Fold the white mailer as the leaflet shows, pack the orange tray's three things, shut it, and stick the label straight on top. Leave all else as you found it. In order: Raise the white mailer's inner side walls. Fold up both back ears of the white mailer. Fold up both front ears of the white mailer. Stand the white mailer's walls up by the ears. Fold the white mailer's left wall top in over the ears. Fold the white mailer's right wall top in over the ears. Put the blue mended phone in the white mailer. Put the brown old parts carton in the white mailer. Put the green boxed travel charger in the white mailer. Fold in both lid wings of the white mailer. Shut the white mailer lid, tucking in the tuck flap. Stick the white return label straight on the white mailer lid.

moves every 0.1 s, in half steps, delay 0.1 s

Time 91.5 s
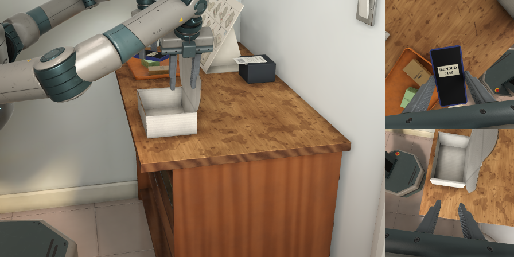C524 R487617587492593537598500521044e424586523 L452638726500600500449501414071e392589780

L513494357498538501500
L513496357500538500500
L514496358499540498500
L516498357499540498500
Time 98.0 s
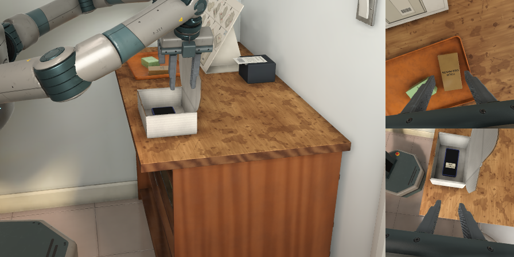C524 R487617587492593537598500521044e424586523 L462651759500600500510500401074e383597788

hold
L499498498
hold
hold
hold
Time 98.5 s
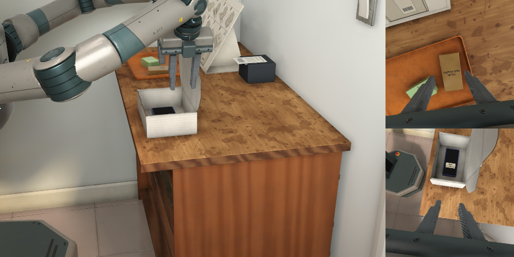C524 R487617587492593537598500521044e424586523 L462652759500600500511500401074e383597788

L498496497
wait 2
L498522497
L500544496
L500560496
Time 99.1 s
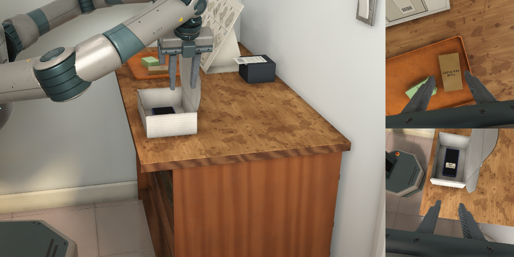C524 R487617587492593537598500521044e424586523 L462653758500600500511500401074e383597788

L500556496
L498538497
L498520494
hold
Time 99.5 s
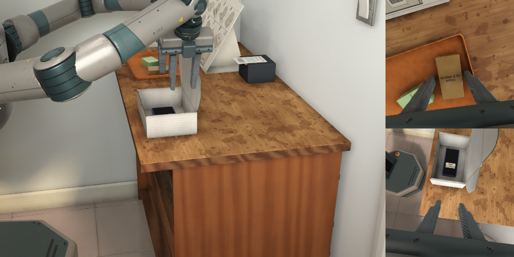C524 R487617587492593537598500521044e424586523 L462661758500600500511500401074e383601789

hold
hold
L499498498500500500477
hold
L497496499
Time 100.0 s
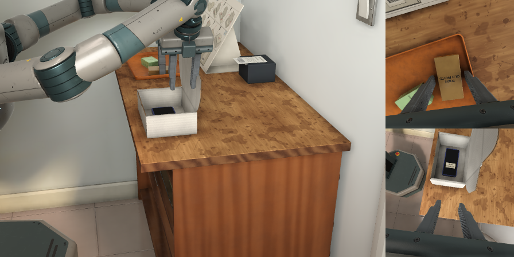C524 R487617587492593537598500521044e424586523 L462662757500600500511500401060e383601789

hold
hold
hold
L498470494500508500500
L496444483500518500500
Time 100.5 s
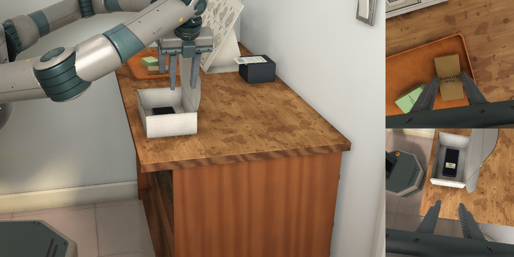C524 R487617587492593537598500521044e424586523 L462662758500600500511500401054e383601789

L496418457500530500500e515462483
L493410429500538500500
L490410402502542499500
L488418384500544500500
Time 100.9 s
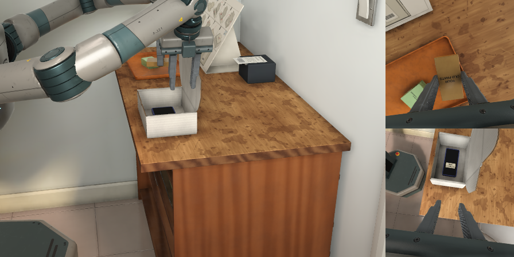C524 R487617587492593537598500521044e424586523 L462649749500600500492500400054e386595786

L487432371500544500500
L488448363500544500500e556466450
L490468357500544500500e564466440
L491480352500544500500
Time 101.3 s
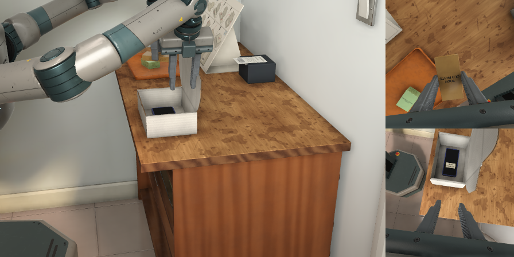C524 R487617587492593537598500521044e424586523 L460640728500600500468500405054e394589779

L492490349500544500500
L492494349498544501500
L492496349498544501500e573484418
L492494349498544501500e572482412
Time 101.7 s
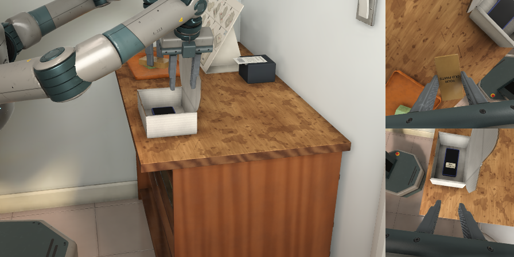C524 R487617587492593537598500521044e424586523 L460638704500600501446500416054e405586767

L492494349498544501500e570482406
L494496350500546500500e569486399
L503500351499546498500e569494392
L513502352499544498500e568498383
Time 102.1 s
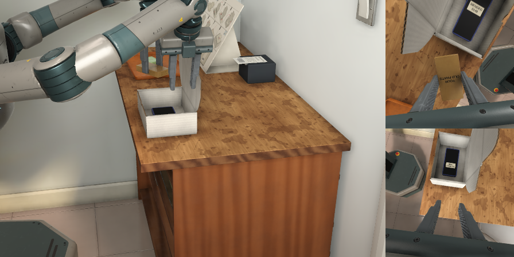C524 R487617587492593537598500521044e424586523 L459638680500600501427500432054e416582752

L524506352497544499500e565502375
L534508355498544501500
L539510357500544500500
L540512358499544498500
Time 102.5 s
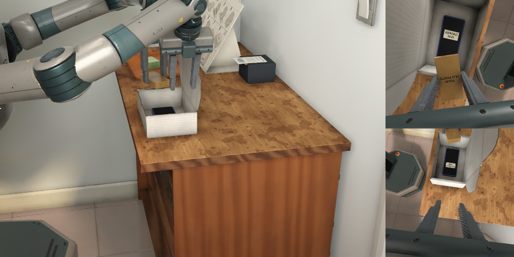C524 R487617587492593537598500521044e424586523 L464639657499600500413499451054e426583731

L540512361499544498500
L539510368499542498500e532514364
L533508389499534498500e522510382
L525506416499526498500
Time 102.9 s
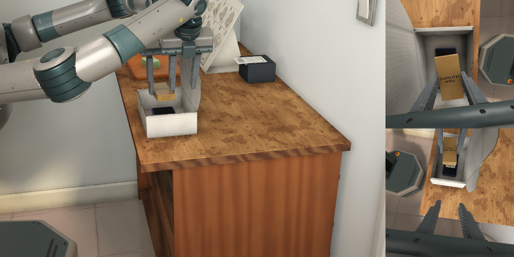C524 R487617587492593537598500521044e424586523 L471641635499600501404499473054e432585710

L515502450
L508500479499508498500
hold
hold
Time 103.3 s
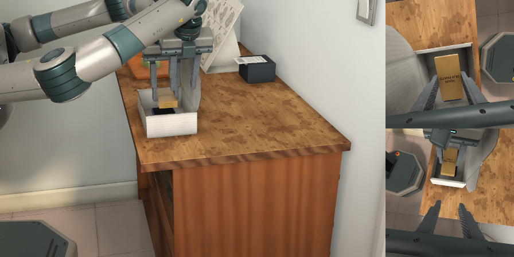C524 R487617587492593537598500521044e424586523 L473642629499600501402500479054e433585703

L498498501499500498500
hold
L497510502
L498536504
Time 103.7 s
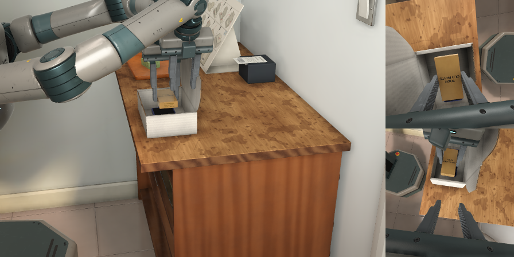C524 R487617587492593537598500521044e424586523 L473642629500600500402500479054e433585703

L498560504500502500500
L499578506
L498576504
L498564504e506534506
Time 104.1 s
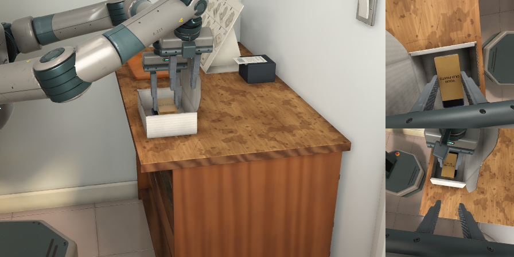C524 R487617587492593537598500521044e424586523 L473651629500600500402500480054e434590704

L498544501e504524502
L498524501
L498510501500500500515
hold
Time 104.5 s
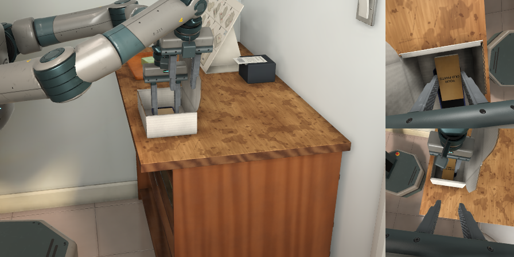C524 R487617587492593537598500521044e424586523 L473659629500600500402500480068e435594705

hold
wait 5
L496498505
hold
hold
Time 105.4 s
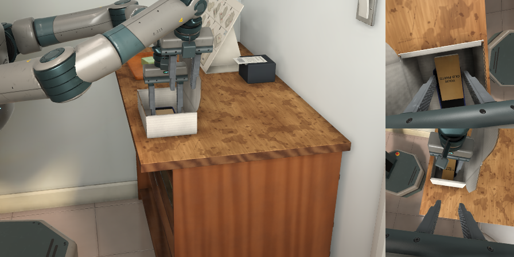C524 R487617587492593537598500521044e424586523 L473659629500600500402500480069e435595705

hold
hold
L498468501
L498440504
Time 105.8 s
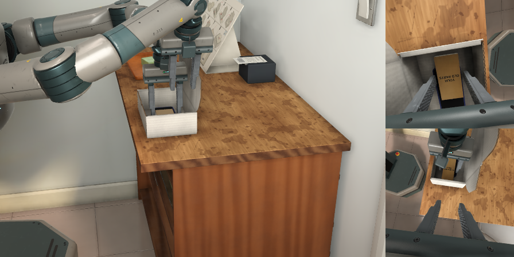C524 R487617587492593537598500521044e424586523 L473659629500600500402500480069e435594705

L494408513
L488398529500504500500
L478410559499512498500e483454551
L466434588500522500500e478468585
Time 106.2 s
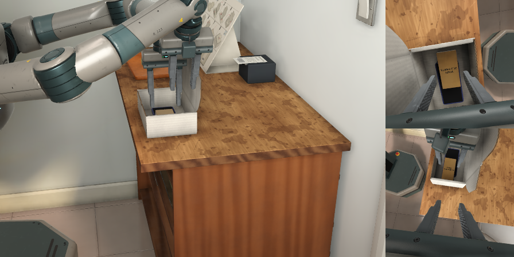C524 R487617587492593537598500521044e424586523 L472646632500600500402500481069e434589706

L457456615500530500500e473482614
L451470631498534501500e469494626
L448478638499534503500
L449480639501534502500
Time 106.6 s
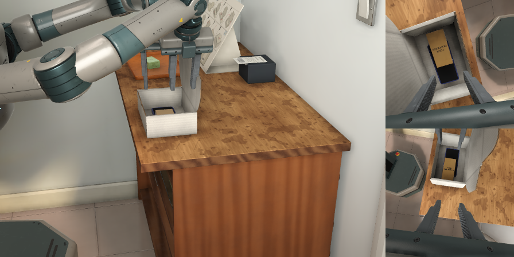C524 R487617587492593537598500521044e424586523 L465638652501600500400501499069e428584728

L454484641501534502500
L460488642501534502500
L468496644501532502500e443520619
L475500646501532502505e439522612
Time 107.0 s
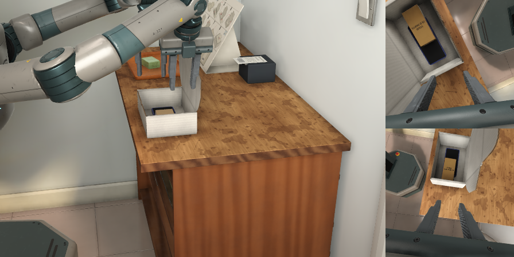C524 R487617587492593537598500521044e424586523 L458636674500600500402500518069e420587748

L482504647500532500500e436526607
L485504647500534500503e434532601
L487506648500534500500e431528593
L487506648501534502503e422510590
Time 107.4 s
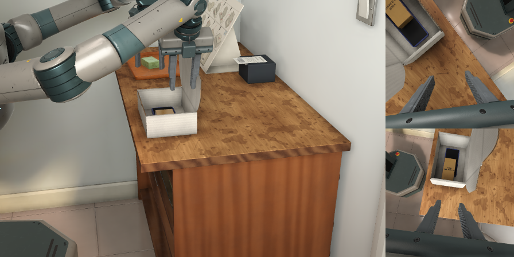C524 R487617587492593537598500521044e424586523 L456637697500600499407500535077e408591765

L487506648503534501500e419504582
L487504648502534499503e421512577
L487506648502534499500e424522570
L487506648500532500503e427526563
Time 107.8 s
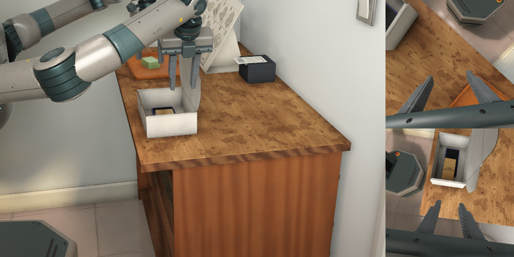C524 R487617587492593537598500521044e424586523 L454638721500600499415500552083e395592779

L487506648500532500500
L486504646500532500503
L486504646502534499500
L486506646503534501503
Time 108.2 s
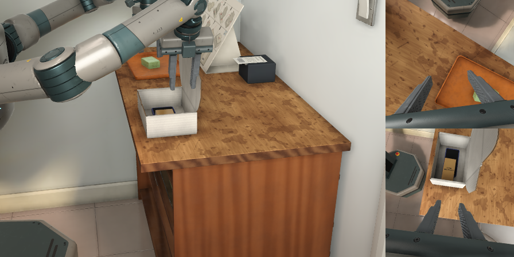C524 R487617587492593537598500521044e424586523 L453639741500600499424501565089e386596786

L488508645503534501500e443518534
L487512643502534499504
L487522632502532499500
L484536617502530499500
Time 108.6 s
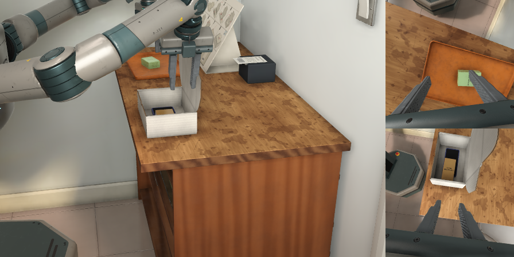C524 R487617587492593537598500521044e424586523 L451642767500600499439501579096e373600793

L487544591502526499500
L489544564502520499500
L494530535
L496514517502506499500
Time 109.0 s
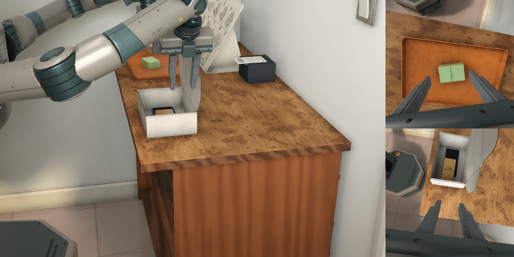C524 R487617587492593537598500521044e424586523 L449649780500600499449501586096e368604796

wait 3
L498498497
hold
L500510496
L501534494
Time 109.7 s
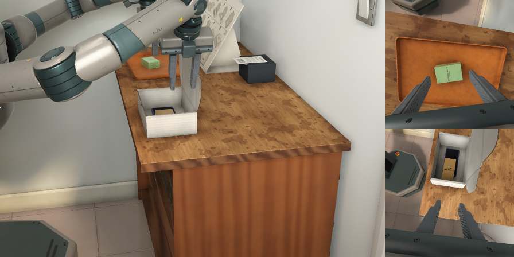C524 R487617587492593537598500521044e424586523 L449649780500600500450500587096e368604796

L500554493
L501560494
L498548497
L499528498500500500500
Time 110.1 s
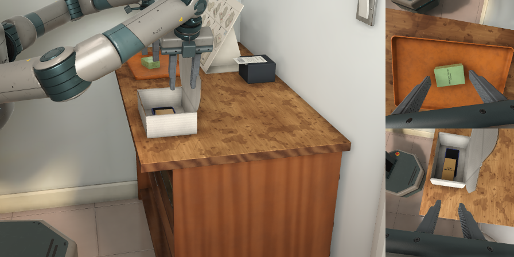C524 R487617587492593537598500521044e424586523 L449658780500600500450500587096e367607797

hold
L499502498
hold
L499498498500500500476
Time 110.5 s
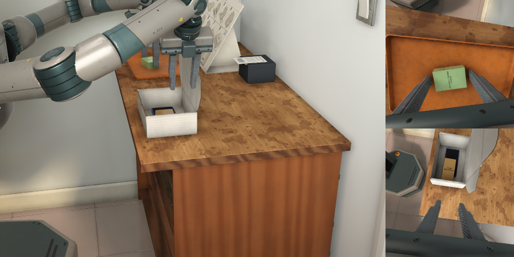C524 R487617587492593537598500521044e424586523 L449660780500600500450500587096e367608797

hold
hold
hold
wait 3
L498496497
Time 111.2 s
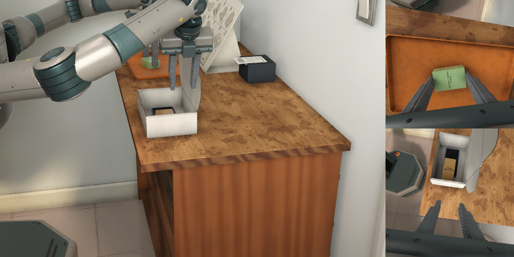C524 R487617587492593537598500521044e424586523 L449660780500600500450500587074e367608797

L500496496
L498496494
hold
hold
hold
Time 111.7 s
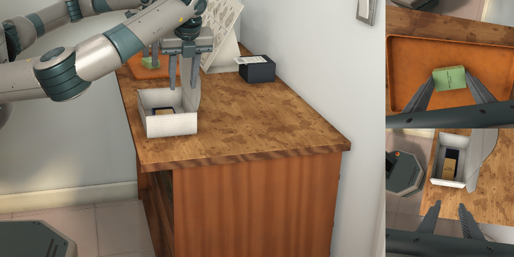C524 R487617587492593537598500521044e424586523 L449660779500600500450500587074e367608797

hold
L498472494500492500497e507482496
L499444484500484500500e516478492
L499420458502476499500e523468488
L499412427502470499500
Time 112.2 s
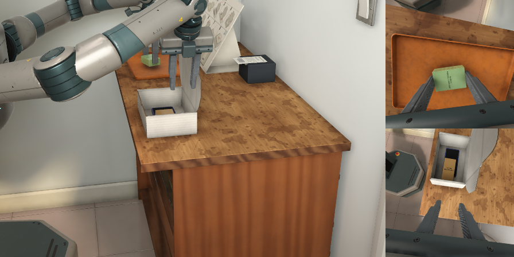C524 R487617588492593537598500521044e424586523 L449654777500600500445500583074e368605796

L499416398500466500500
L500424381500462500500
L502440369500462500500
L502456361500462500500e562464463
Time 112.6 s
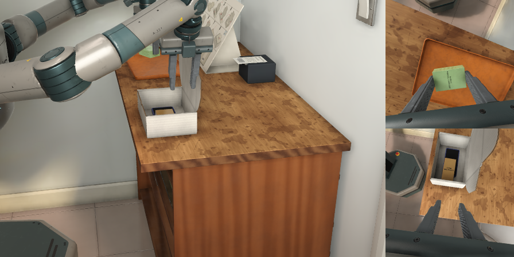C524 R487617587492593537598500521044e424586523 L450642760500600500429500571074e375600793

L503472356501462502500
L503482351498462501500
L504490350498462501500
L506494349498462501500
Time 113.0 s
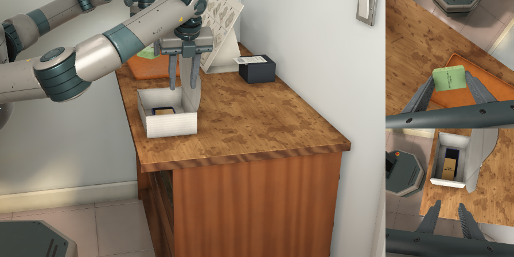C524 R487617587492593537598500521044e424586523 L451639737500600501416500555074e386595786

L506496349498462501500e581470434
L504496350500462500500
L504494350499462498500
L507494351499462498500
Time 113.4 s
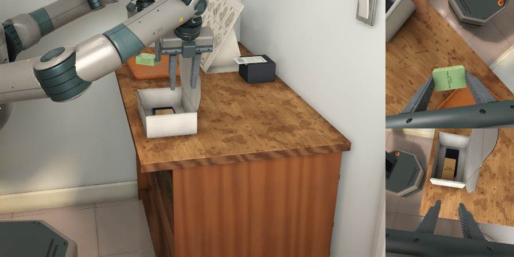C524 R487617587492593537598500521044e424586523 L452638714500600501407499536074e398590775

L514496351497462499500
L521500354498462501500e582474398
L528502354498462501500e581476392
L534504355500464500500e576476385
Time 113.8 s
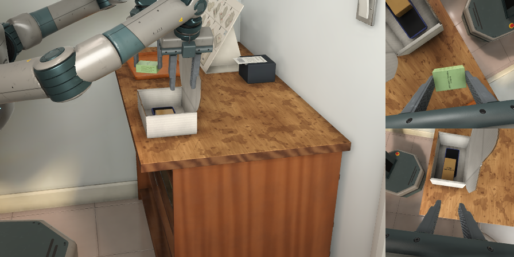C524 R487617587492593537598500521044e424586523 L456638690499600500401499516074e411586760

L539504357499464498500e573482380
L540504358499464498500e567486374
L541504363499464498500e560490374
L538504369499464498500e552492377
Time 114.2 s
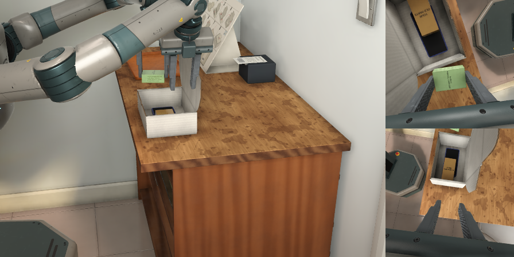C524 R487617587492593537598500521044e424586523 L463639668499600500400499496074e422583741

L532504390499470498500e541494393
L523502417499478498500
L513500449499486498500
L506500475
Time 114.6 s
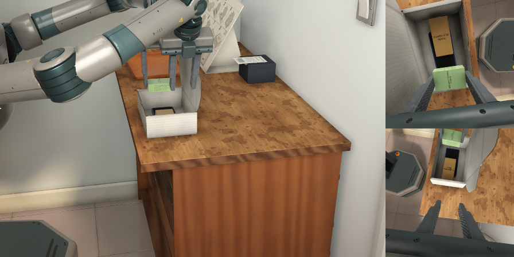C524 R487617587492593537598500521044e424586523 L467640652499600500402499481074e427582727

hold
hold
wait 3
L498498504
L497498507
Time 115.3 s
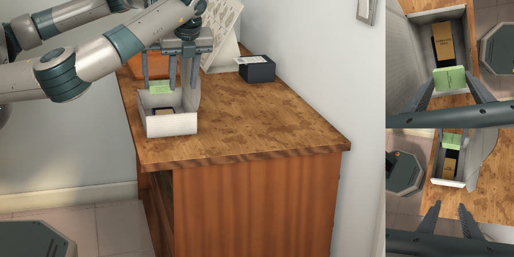C524 R487617587492593537598500521044e424586523 L468640651500600500402500480074e428582726

hold
hold
hold
hold
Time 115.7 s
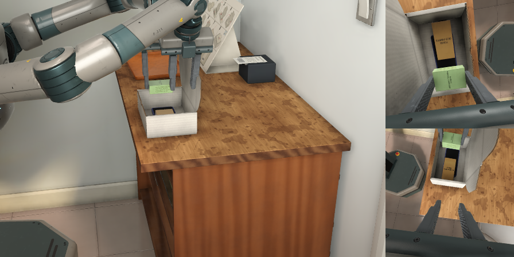C524 R487617587492593537598500521044e424586523 L468640652500600500402500480074e428582726

L504522502
L507548503500498500500
L507572503
L502580503
L499572503e509540504
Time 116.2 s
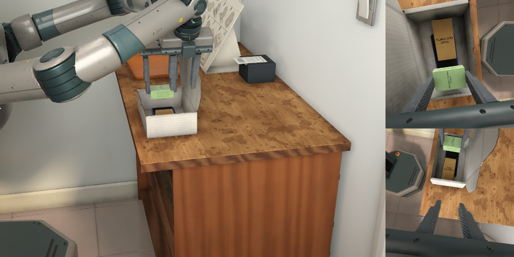C524 R487617587492593537598500521044e424586523 L469648652500600500402500479074e429587727

L497556502e507530503
L498534501
L498516501500500500515
hold
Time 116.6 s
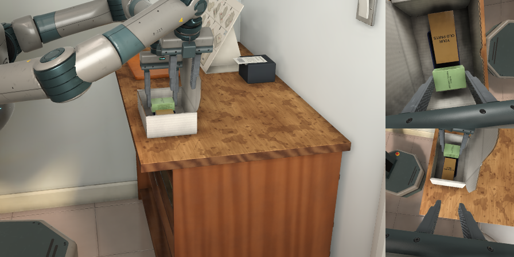C524 R487617587492593537598500521044e424586523 L469657652500600500402500479076e430591727

hold
hold
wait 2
L498470501
L498442504
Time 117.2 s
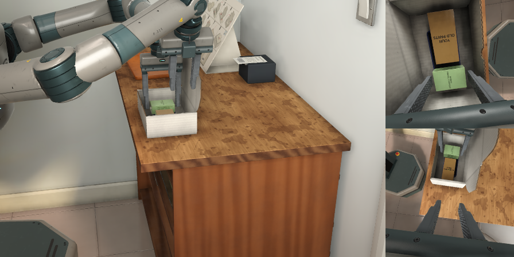C524 R487617587492593537598500521044e424586523 L469657652499600500402500479089e430591727

L496410517
L492400536497500499493
L486408568e469460555
R499498503497500499500 L482426599496500500477e458470583
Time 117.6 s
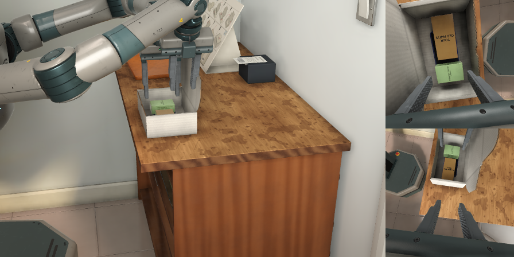C524 R487617587492593537598500521044e424586523 L468645655500600500402500479082e427584731

R508504509492500498500 L483440622494500502500e454482596
R521512515485500498500 L489448632494500502486e450494600
R538524526475500497500 L504450633495498503500e453500589
R551532532466500495500 L521452626495500503500e460502571
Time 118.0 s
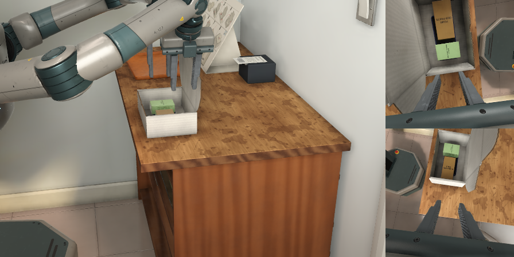C524 R489618588492594533598501521044e426585528 L466635673499600496402499479044e419582747

R555536534462498496500 L547456603e479500535
R553534531463498495500 L567462579497500502500e498498501
R544528524469500496500 L572470546
R531520516476500496500 L565478525497500499500
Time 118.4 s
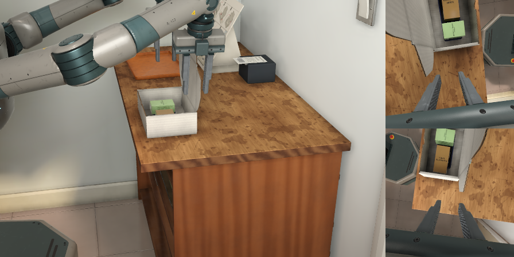C524 R498624593494599514598503521044e432582544 L474628689498600493402496479044e416581750

R518510510 L543486508
hold
hold
hold
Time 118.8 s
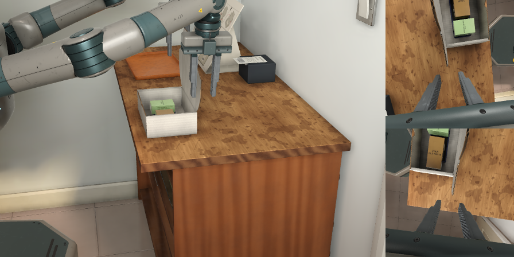C524 R501626595495600506598504521044e433581549 L481626691498600492402496479044e418581748

hold
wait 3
L498498497
hold
hold
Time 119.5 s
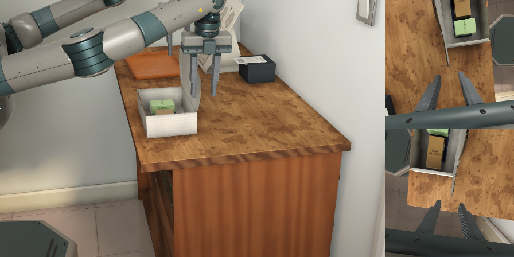C524 R501626595495600506598503521044e433581549 L481626691498600493402497479044e418581748

hold
hold
R494502513506500501500 L502502485494500499500
R489506528511502502500 L506506468489500498500
R486512545519502504500 L509510451482500497500
